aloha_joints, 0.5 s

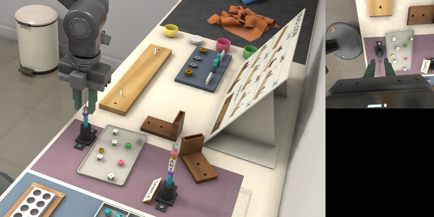R joints -7 34 93 0 53 -80, 522 -13 930, 0 0 -100, 100 -6 0, 25. Torso joints 442. Camera 849 -772 1571, -14 78 -61, 96 26 11
[-0.116, 0.586, 1.623, -0.004, 0.931, -1.395, 0.23, 0.442]

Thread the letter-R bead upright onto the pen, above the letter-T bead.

[-0.069, 0.536, 1.481, 0.065, 1.120, -1.515, 0.20, 0.442]
